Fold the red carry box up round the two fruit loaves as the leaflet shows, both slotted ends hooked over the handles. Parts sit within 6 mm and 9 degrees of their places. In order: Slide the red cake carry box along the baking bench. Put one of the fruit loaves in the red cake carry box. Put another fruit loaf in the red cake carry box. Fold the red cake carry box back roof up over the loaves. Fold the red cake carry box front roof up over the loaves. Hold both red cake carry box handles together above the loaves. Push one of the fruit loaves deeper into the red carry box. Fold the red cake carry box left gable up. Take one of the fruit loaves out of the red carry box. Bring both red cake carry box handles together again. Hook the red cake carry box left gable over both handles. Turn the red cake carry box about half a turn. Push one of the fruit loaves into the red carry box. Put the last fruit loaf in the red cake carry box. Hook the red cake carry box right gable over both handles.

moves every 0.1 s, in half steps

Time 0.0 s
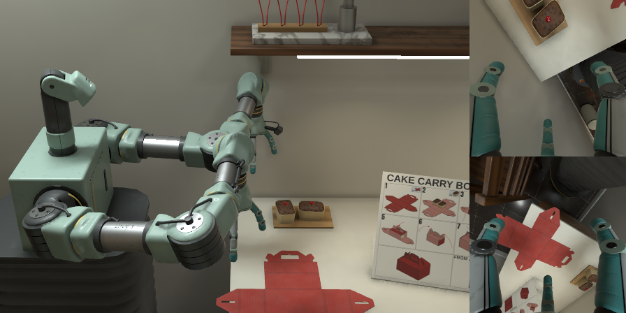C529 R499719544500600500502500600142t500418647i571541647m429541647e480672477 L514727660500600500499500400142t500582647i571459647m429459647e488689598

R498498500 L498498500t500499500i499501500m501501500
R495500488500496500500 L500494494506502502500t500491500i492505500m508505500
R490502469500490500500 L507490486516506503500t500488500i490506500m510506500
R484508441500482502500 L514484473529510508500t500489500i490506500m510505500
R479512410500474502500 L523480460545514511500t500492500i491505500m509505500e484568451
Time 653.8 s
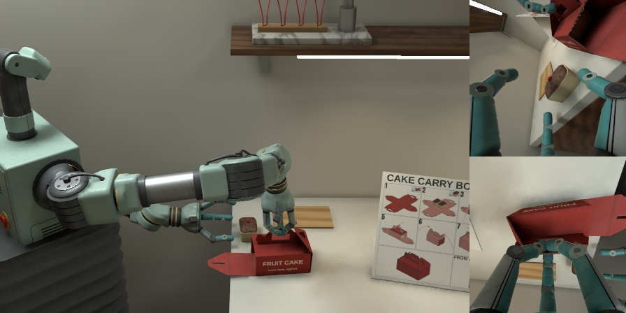C529 R532748588512599507418506557000t500493646i506500645m492505647e502664521 L496761622599509505500550413105t500561646i552470646m447470647e373751647

hold
hold
hold
hold
hold
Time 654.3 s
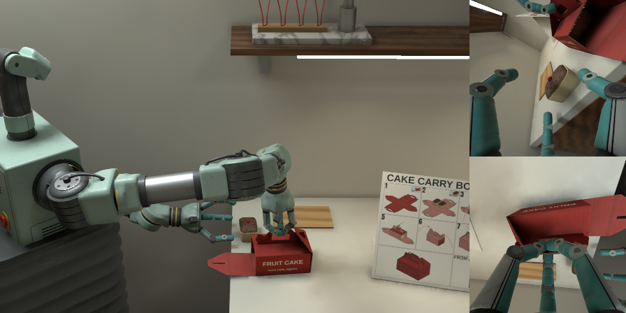C529 R532748588512599507418506557000t500493646i506500645m492505647e502664521 L496761622599509505500550413105t500561646i552470646m447470647e373751647

hold
hold
L500498500t500497500i499500500
L508498501i498501500m502501500
L522500502500500498500e518506477
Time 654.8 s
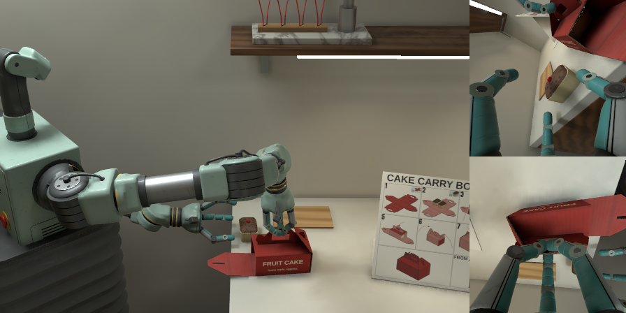C529 R532748588512599507418506557000t500493646i506500645m492505647e502664521 L497761622599509505500550413102t500559646i551470646m448470647e373751647

L536500503e527510462
L546504501500498496500e537508457
L550502502e545500463
L548502504
L540498503
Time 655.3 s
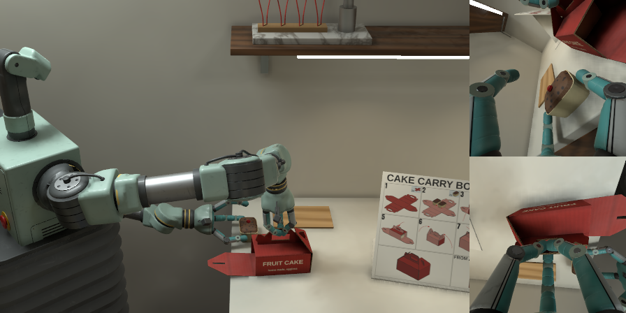C529 R532748588512599507418506557000t500493646i506500645m492505647e502664521 L507762622600507505501550413101t500558646i551471646m449471647e380752640

L528498502
L516498501
hold
hold
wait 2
Lt500497500i495503500m504502500
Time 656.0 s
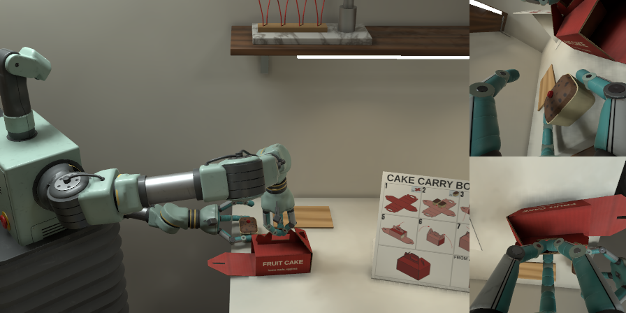C529 R532748588512599507418506557000t500493646i506500645m492505647e502664521 L510762623600507506501550413101t500558646i551471646m449471647e383751638

L496498500e503502492
Lm504502500e501504490
Lt500497500i496502500m504502500
hold
Lt500497500m504503500
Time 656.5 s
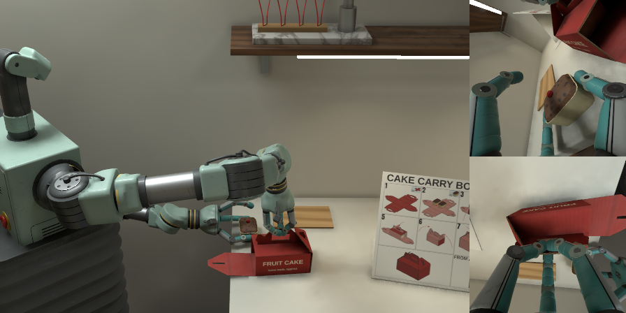C529 R532748588512599507418506557000t500493646i506500645m492505647e502664521 L510763623600507506501550413092t500555646i545474646m453472647e383752637

Lt500496500
Lt500500501m500501500
Lt500496501i495503500m505503500
Lt500496500m505504500
hold
Lt500496500i497502500m505504500
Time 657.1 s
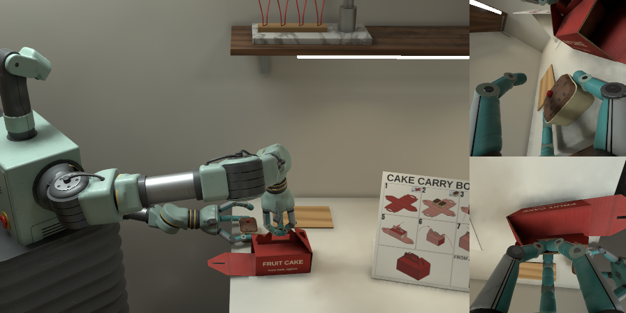C529 R532748588512599507418506557000t500493646i506500645m492505647e502664521 L510763623600507506501550413086t500554647i540477646m454472647e383752637

Lt500495500
Li498501500m505504500
L494494500i498501500m506504500
L490488499
L480482496t500495500
L470474494
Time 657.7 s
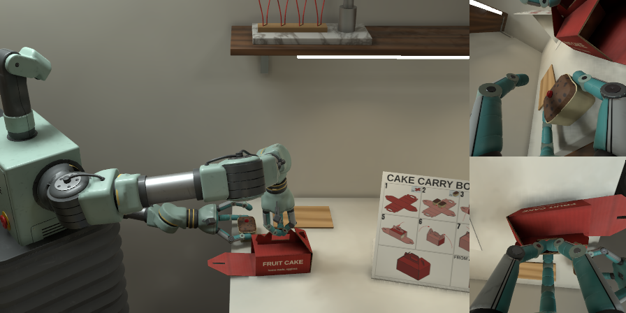C529 R532748588512599507418506557000t500493646i506500645m492505647e502664521 L508761622600507506501550413083t500553647i537479647m455472647e382752638

L461474487
L454478474500498500500t500496500m504504500
L455484456t500497500i501499500e476514494
L462488443i502499500m503504500e486516477
L475492430500498500500e499518462
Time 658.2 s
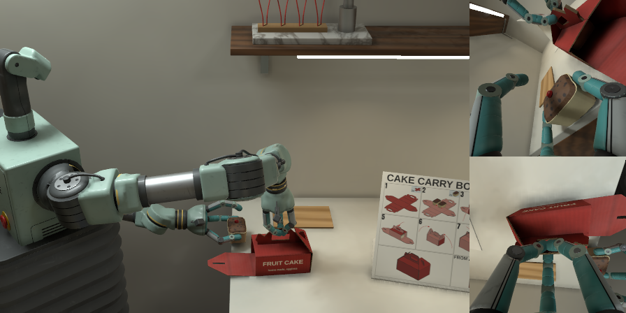C529 R532748588512599507418506557000t500493646i506500645m492505647e502664521 L501758615600507507502550413084t500553647i538478646m455472647e377754639

L490494421i501500500e510518449
L498496418t500495500i498501500m506505500e519516439
L504494416500498498500e521514435
L504496416e521512433
L504496416e521510433
